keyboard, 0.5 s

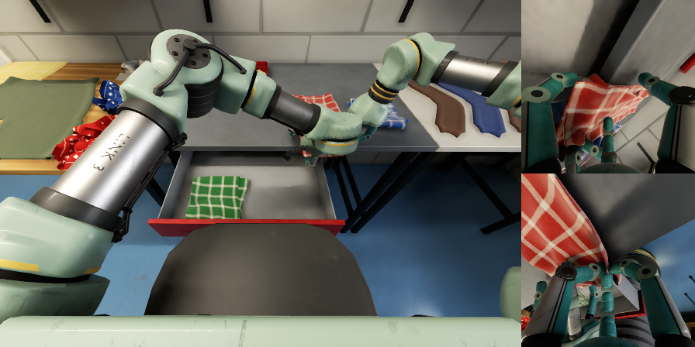R 256 403 440, -21 98 2, 35 9 -93, 2, tips 0 -10 143, 9 4 142, -7 2 142. L 150 421 457, 1 73 68, -86 -34 37, 97, tips 0 57 146, 49 -28 147, -49 -28 147. Base. Head 0 52. Camera 1203, 0 79 62, 100 0 0

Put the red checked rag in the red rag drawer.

R> z15 L> d1 r8 w1 x24 thumb 0 -14 0 index -16 9 -1 middle 16 9 -1
